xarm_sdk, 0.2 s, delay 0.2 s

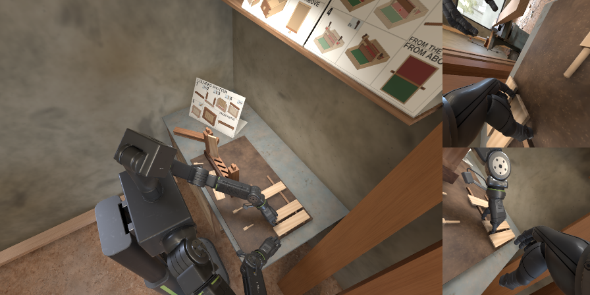R 401 -229 139, 34 -2 -94, 87 39 31, 62, tips 12 2 104, 18 76 106, 3 76 105, -11 77 102, -23 75 92. L 516 -93 37, 37 1 -93, -2 100 0, 42, tips 13 -2 105, 13 -76 106, 5 -37 62, -9 -34 55, -18 -33 50. Base. Camera 112 -436 1278, 25 57 -78, 88 -46 -5
right.set_servo_cartesian([400.7, -229.4, 139.3, 162.0, 8.3, 111.4])
right.set_gripper_position(650)
right.move_thumb(12.3, 2.0, 104.4)
right.move_index(18.0, 76.4, 105.6)
right.move_middle(3.2, 76.2, 105.4)
right.move_ring(-10.6, 76.8, 102.5)
right.move_little(-22.5, 74.7, 91.7)
left.set_servo_cartesian([516.0, -92.8, 36.9, 180.0, 22.0, -179.0])
left.set_gripper_position(441)
left.move_thumb(12.5, -2.1, 104.9)
left.move_index(13.1, -76.0, 105.6)
left.move_middle(5.3, -37.0, 62.2)
left.move_ring(-8.7, -33.5, 55.4)
left.move_little(-17.8, -32.6, 49.6)
base.move(0.0, 0.0, 0.0)

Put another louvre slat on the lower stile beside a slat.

right.set_servo_cartesian([400.1, -229.3, 139.5, 161.9, 8.4, 111.4])
right.move_thumb(12.4, 1.5, 104.2)
right.move_index(18.0, 76.8, 105.6)
right.move_middle(3.2, 76.8, 105.3)
right.move_ring(-10.6, 77.3, 102.4)
right.move_little(-23.4, 77.5, 90.2)
left.set_servo_cartesian([515.3, -92.4, 36.5, 179.9, 21.9, -178.8])
left.set_gripper_position(399)
left.move_thumb(12.6, -5.1, 104.9)
left.move_index(13.1, -72.0, 105.6)
left.move_middle(5.3, -36.5, 61.9)
left.move_ring(-8.8, -33.6, 55.4)
left.move_little(-17.5, -32.5, 49.6)
base.move(0.0, -0.1, 0.0)
